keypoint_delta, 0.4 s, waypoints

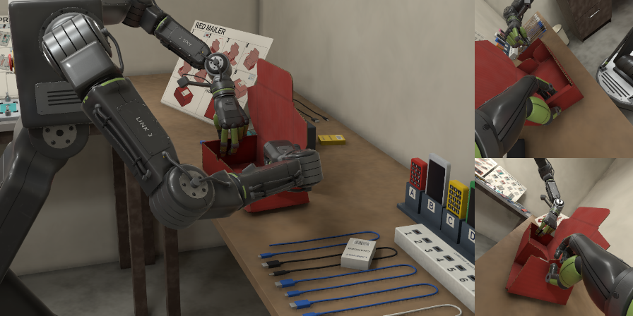R 68 596 1485, -14 80 59, -17 -61 78, 3, tips 17 33 103, 19 59 102, 6 43 71, -9 40 64, -21 39 57. L -34 628 1733, -1 100 0, -33 -1 94, 3, tips 16 -37 123, 26 -55 123, 4 -55 122, -10 -43 56, -22 -42 51. Base. Camera 1471, 0 35 94, 100 1 0

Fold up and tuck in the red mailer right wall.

R490523521500504500494474528t499484505i498511505m500500502r500500502l500500502 L500504499501500495498500504t503465482i494518491m500515491r500500500l500500501
